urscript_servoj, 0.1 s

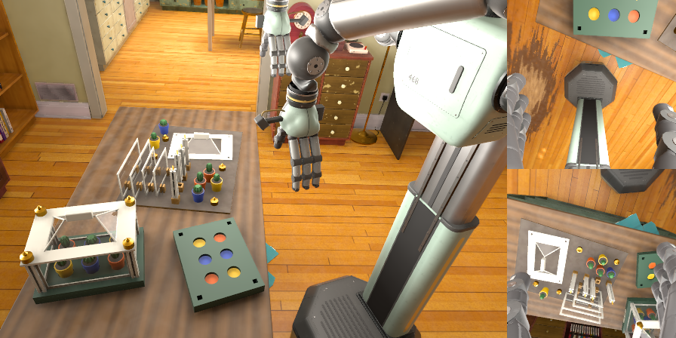R joints -2 132 12 129 -65 36 53, 377 -371 443, 0 0 -100, 0 100 0, 126, tips 0 -75 145, 23 74 147, 0 74 147, -23 74 147. L joints 130 10 -122 105 -57 32 -87, 485 26 376, 0 0 -100, 0 -100 0, 126, tips 0 76 145, 23 -74 147, 0 -74 147, -23 -74 147. Torso joints 924. Base. Camera 810 588 847, -31 -73 -61, -94 34 6
servoj([-0.0378, 2.3022, 0.2044, 2.2579, -1.1428, 0.6297, 0.9214]) # right
rq_move(0) # right
set_thumb([0.000, -0.075, 0.145]) # right
set_index([0.023, 0.074, 0.147]) # right
set_middle([0.000, 0.074, 0.147]) # right
set_ring([-0.023, 0.074, 0.147]) # right
servoj([2.2683, 0.1694, -2.1299, 1.8259, -0.9903, 0.5631, -1.5145]) # left
rq_move(0) # left
set_thumb([0.000, 0.076, 0.145]) # left
set_index([0.023, -0.074, 0.147]) # left
set_middle([0.000, -0.074, 0.147]) # left
set_ring([-0.023, -0.074, 0.147]) # left
set_torso([0.924])
set_base([0.000, 0.000, 0.0000])

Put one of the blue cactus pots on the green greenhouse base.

servoj([-0.0356, 2.3026, 0.2058, 2.2597, -1.1430, 0.6318, 0.9234]) # right
servoj([2.2699, 0.1716, -2.1295, 1.8289, -0.9907, 0.5631, -1.5140]) # left
set_base([0.022, -0.047, 0.0980])
